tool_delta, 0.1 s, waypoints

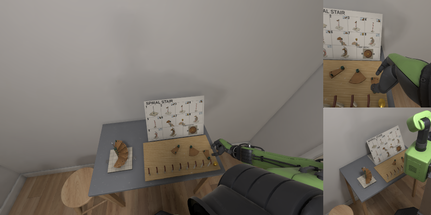R 307 738 356, -45 90 2, 19 8 98, 18, tips 15 24 125, 15 70 126, 6 43 74, -10 40 66. Base. Head -29 46. Camera 859, 0 72 70, 100 0 0

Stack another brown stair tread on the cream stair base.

R481504539500500501500t500500500i500499500m500500499r500500499 B500500500 E502500
